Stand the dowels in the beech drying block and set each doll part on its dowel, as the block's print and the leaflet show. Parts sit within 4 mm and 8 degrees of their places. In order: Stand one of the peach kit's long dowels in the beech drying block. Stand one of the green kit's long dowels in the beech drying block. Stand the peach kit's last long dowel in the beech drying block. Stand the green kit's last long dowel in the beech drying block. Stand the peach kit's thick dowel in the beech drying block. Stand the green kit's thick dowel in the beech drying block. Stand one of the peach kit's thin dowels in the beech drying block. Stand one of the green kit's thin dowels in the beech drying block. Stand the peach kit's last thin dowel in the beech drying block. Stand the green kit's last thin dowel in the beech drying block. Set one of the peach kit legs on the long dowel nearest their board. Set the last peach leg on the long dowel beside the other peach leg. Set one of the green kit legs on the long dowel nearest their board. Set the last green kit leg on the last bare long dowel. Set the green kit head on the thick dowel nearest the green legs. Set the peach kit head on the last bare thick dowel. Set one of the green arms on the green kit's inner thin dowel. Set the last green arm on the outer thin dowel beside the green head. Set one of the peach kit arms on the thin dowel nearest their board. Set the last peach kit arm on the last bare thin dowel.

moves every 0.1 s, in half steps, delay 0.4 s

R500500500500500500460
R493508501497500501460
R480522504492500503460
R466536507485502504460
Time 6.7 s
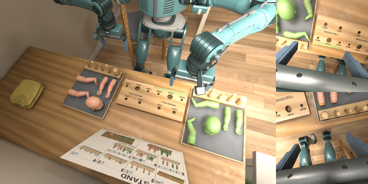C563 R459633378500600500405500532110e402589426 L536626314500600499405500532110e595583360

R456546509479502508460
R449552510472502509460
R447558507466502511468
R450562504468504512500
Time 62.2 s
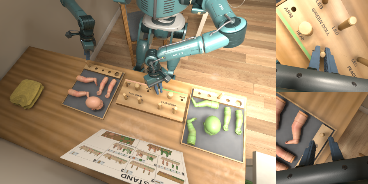C563 R408661390464592485459499591032e388606461 L513673333516593468410500456011e575598353

hold
hold
hold
hold
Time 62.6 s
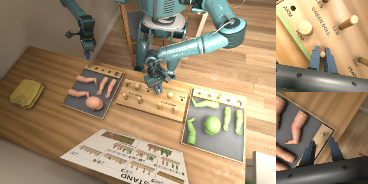C563 R408661390464592485459499591032e388606461 L513674333516593468410500455011e575599353

R496508498 L498486505
R493520497 L495468511497500501500
R488532497 L492456514
R485542493498502499500 L493454515e496472505
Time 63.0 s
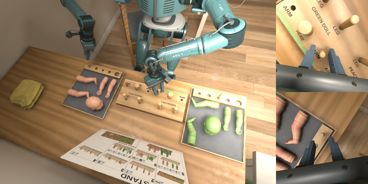C563 R409661390464592485459499591032e388606462 L513675333516594469410501455032e575599353

R484542493 L495468511e496476505
R485538493e498504495 L498486505
R489530495
R493522497
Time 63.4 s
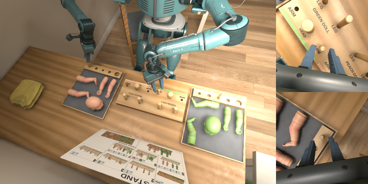C563 R407664390464592485459499591032e388607461 L512669335516593467410500455032e575596353

R495514498
hold
hold
R502498501500500500468
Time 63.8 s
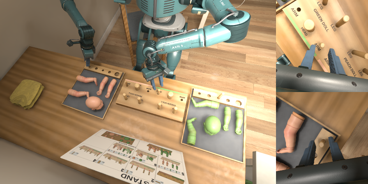C563 R404673388465592485460499592032e388608461 L511665336516593467410500455032e575593354

hold
R500500500
hold
hold
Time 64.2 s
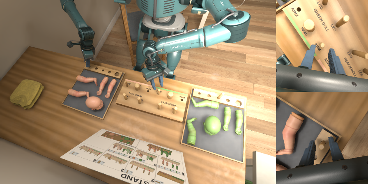C563 R403675388465592485460499591032e388609461 L511665336516593467410500456032e574593354

hold
hold
hold
R500484500 L521498498
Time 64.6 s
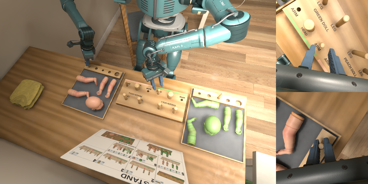C563 R403674388465592485460499591011e388609461 L511665336516593467410500456032e574593354

R503466499 L544494496500498500500
R514448493500494500500 L566488495500494500500
R525440487502490501500 L578484493500494500500
R546434475500482500500 L588482494498492499500
R567434462500476500500 L595480493498492499500e590488525
R580442455500474500500 L599478494500492500500e593488533
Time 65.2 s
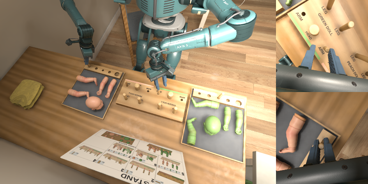C563 R404671388465592485460500591011e388608461 L515664336516593468411500455032e579592354

R586452451500472500500 L599478494500490500500
R588464452500470500500e526472422 L597480493500490500500
R593472450500470500500 L597480493499490497500
R595478451500470500500 L597482493499488497500
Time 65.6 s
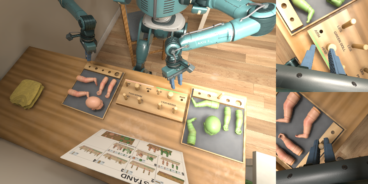C563 R415655381467592480446499584011e389604455 L537660334518593467414499450032e597591358

R596482449501470498500 L598486492500488500500
R596488447499470497500 L599492490500488500500e568520557
R596494449498470499500 L597500489498490499500e560520558
R596500449500470500500 L585510486498490499500
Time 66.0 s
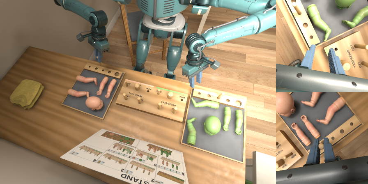C563 R433648372471592474431499572011e394598438 L556656333520593468417499444032e617591367

R597504450500470500500 L570522486500492500500
R597510450500468500500 L546528486
R596516449498468499500 L525528489499498497500
R593526450498470499500 L510518493
